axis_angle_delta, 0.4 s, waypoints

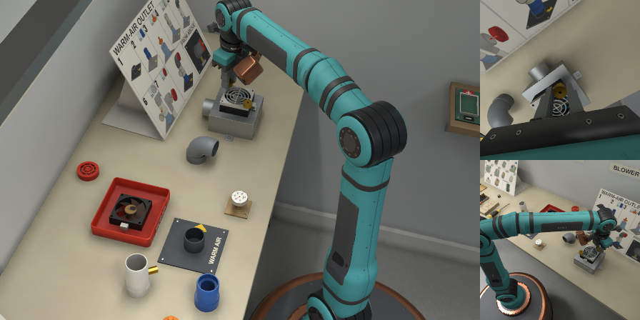R 506 -423 112, 0 0 -100, -37 -93 0, 25. Camera 187 1046 1326, 12 -69 -71, -96 -25 8

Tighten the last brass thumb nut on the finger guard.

position: 0.0 0.0 0.0; rotation: 0.00 0.00 1.00 48.4; gripper: 3.6
